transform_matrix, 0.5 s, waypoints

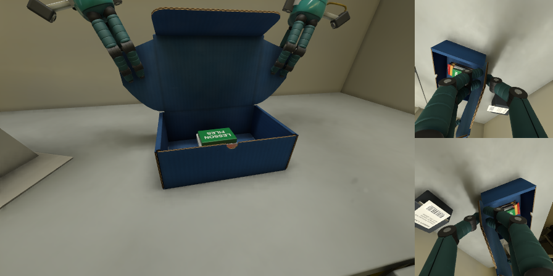R 557 -263 995, -1 30 -95, -95 29 10, 2, tips 0 -11 146, 12 7 147, -12 10 147. L 557 63 997, 0 -30 -95, 95 29 -9, 1, tips 0 8 146, 12 -9 146, -12 -12 147. Base. Head -11 31. Camera 195 -18 1049, 84 -17 -52, -20 -98 0
right matrix: -0.303 -0.953 -0.007 0.557 -0.909 0.287 0.303 -0.263 -0.287 0.098 -0.953 0.995; gripper: 0.002; thumb: 0.000 -0.011 0.146; index: 0.012 0.007 0.147; middle: -0.012 0.010 0.147
left matrix: -0.309 0.951 0.000 0.557 0.906 0.294 -0.305 0.063 -0.290 -0.094 -0.952 0.997; gripper: 0.001; thumb: 0.000 0.008 0.146; index: 0.012 -0.009 0.146; middle: -0.012 -0.012 0.147
base: 0.000 0.000 0.000
head: -0.200 0.549

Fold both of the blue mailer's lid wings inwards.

right matrix: -0.606 -0.791 -0.079 0.542 -0.772 0.561 0.299 -0.256 -0.192 0.243 -0.951 0.997; gripper: 0.000; thumb: 0.000 0.002 0.140; index: 0.012 -0.001 0.142; middle: -0.012 0.000 0.143
left matrix: -0.612 0.787 -0.071 0.541 0.767 0.569 -0.297 0.056 -0.193 -0.236 -0.952 0.999; gripper: 0.000; thumb: 0.000 -0.006 0.139; index: 0.012 0.001 0.143; middle: -0.012 -0.001 0.142
head: -0.197 0.549
